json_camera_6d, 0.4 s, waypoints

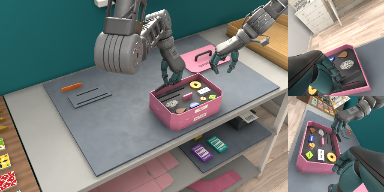R 309 -103 1174, 0 77 64, -100 2 -2, 32, tips 15 23 125, 23 70 125, 7 71 126, -10 40 66. L 89 -54 1117, -13 68 72, -73 -56 39, 0, tips 15 -38 124, 24 -52 126, 7 -54 125, -11 -43 56. Base. Camera 1560, 0 -77 -64
{"right": {"position": [0.309, -0.103, 1.174], "rotation": [0.027, 0.641, -0.767, -1.000, 0.016, -0.022], "gripper": 0.032, "thumb": [0.015, 0.023, 0.125], "index": [0.023, 0.070, 0.125], "middle": [0.007, 0.071, 0.126], "ring": [-0.010, 0.040, 0.066]}, "left": {"position": [0.089, -0.054, 1.117], "rotation": [-0.668, 0.472, -0.575, -0.732, -0.556, 0.393], "gripper": 0.000, "thumb": [0.015, -0.038, 0.124], "index": [0.024, -0.052, 0.126], "middle": [0.007, -0.054, 0.125], "ring": [-0.011, -0.043, 0.056]}, "base": [0.000, 0.000, 0.000]}

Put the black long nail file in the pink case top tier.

{"right": {"position": [0.309, -0.103, 1.174], "rotation": [0.027, 0.641, -0.767, -1.000, 0.016, -0.022], "gripper": 0.032, "thumb": [0.015, 0.023, 0.125], "index": [0.023, 0.070, 0.125], "middle": [0.007, 0.071, 0.126], "ring": [-0.010, 0.040, 0.066]}, "left": {"position": [0.108, -0.026, 1.143], "rotation": [-0.817, 0.365, -0.448, -0.566, -0.658, 0.497], "gripper": 0.000, "thumb": [0.016, -0.049, 0.120], "index": [0.022, -0.045, 0.122], "middle": [0.006, -0.048, 0.122], "ring": [-0.011, -0.043, 0.056]}, "base": [0.000, 0.000, 0.000]}
